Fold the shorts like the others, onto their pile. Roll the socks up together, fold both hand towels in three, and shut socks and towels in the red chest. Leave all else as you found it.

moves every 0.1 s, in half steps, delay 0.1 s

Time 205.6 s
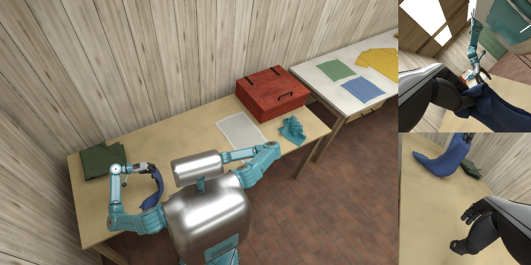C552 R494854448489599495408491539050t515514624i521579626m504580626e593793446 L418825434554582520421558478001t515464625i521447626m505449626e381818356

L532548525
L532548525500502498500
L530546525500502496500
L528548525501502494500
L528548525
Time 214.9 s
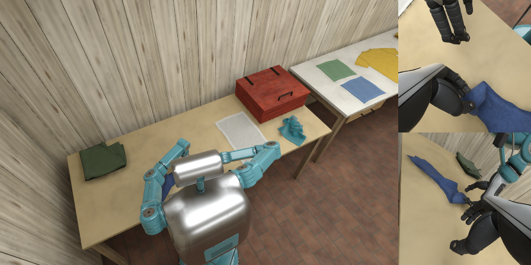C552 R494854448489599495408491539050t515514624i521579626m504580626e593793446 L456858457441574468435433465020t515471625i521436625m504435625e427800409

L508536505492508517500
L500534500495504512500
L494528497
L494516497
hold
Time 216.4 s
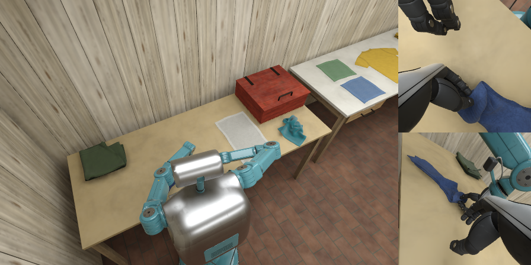C552 R494854448489599495408491539050t515514624i521579626m504580626e593793446 L454867457431564467442424473003t515462625i521443626m504445626e439800410

L500506500t500493499i500506499m500506499
Lt500492499i500508498m500507499
L502502502t501490497m500504498
Lt503474489i498516493m501508495
L500502500t505460480i497525487m501513492
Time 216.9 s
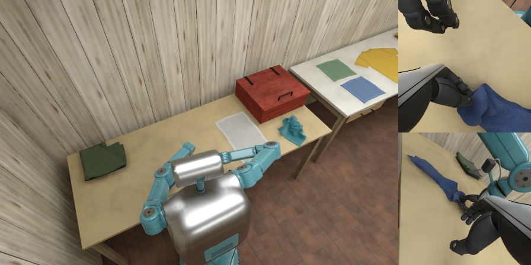C552 R494854448489599495408491539050t515514624i521579626m504580626e593793446 L455868457431564467442424473000t515462626i521447626m504449626e440800409

Lt506456476i498528485m501514491
Lt506457477m500515492
hold
L500500500m500514492
L500498500502500498500
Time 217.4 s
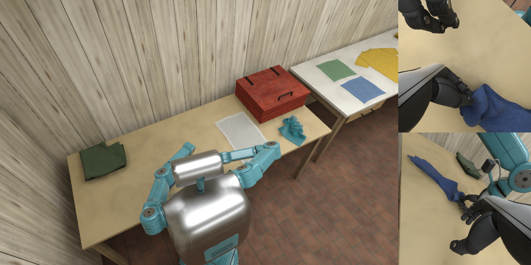C552 R494854448489599495408491539050t515514624i521579626m504580626e593793446 L455869457431564467442424473000t516461626i521447626m503452625e440800409

L498494500505498494500
L496490498505498488500
L496488498507498485500e442502495
L494484497510498481500e430496494
L492482497512498477500e425500487
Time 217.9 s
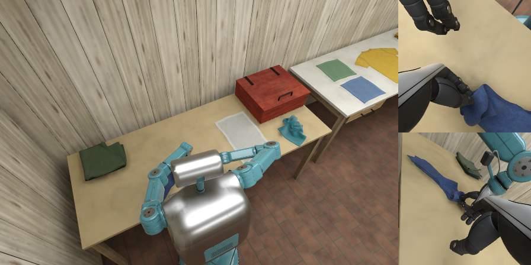C552 R494854448489599495408491539050t515514624i521579626m504580626e593793446 L454867457438572470435431468000t516461626i521447626m504452625e431801409

L492482495512498473500e428512475
L493482493515496471500e432520470
L491484493515496471500
L490486495515496471500
L490488495514496473500
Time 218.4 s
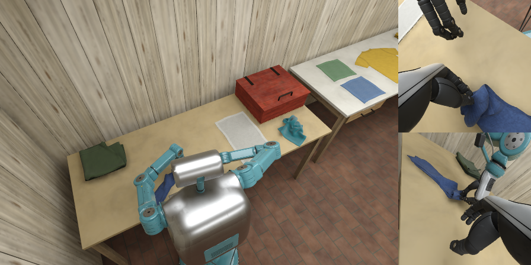C552 R494854448489599495408491539050t515514624i521579626m504580626e593793446 L453862456459589479421454459000t516461626i521447626m504452625e412804403

L489488493516496473500
L487488491517496471500
L487490493515496471500
L487492493514498473500
L489492491516498473500
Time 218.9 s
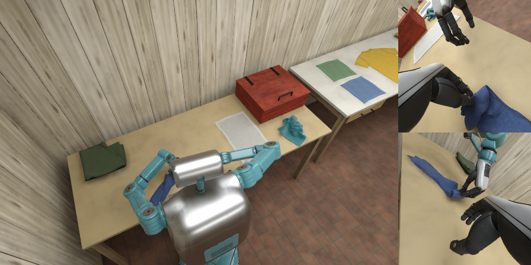C552 R494854448489599495408491539050t515514624i521579626m504580626e593793446 L451860455482598490415479452000t516461626i521447626m504452625e398809391

L489494491517496471500
L487496491515496471500
L487498493516496473500
L489500493516496473500
L491502491516496473500
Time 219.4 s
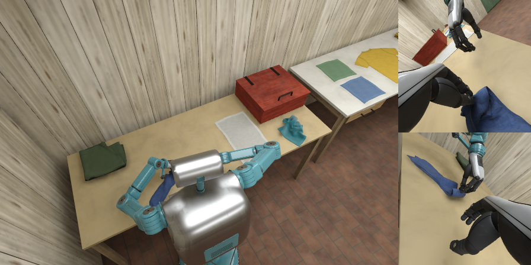C552 R494854448489599495408491539050t515514624i521579626m504580626e593793446 L448858453509599507415511448000t516461626i521447626m504452625e390815378

L491502491518496474500
L489502493518496474500
L489502493518496474500
L489504493516496473500
L491504493516496473500
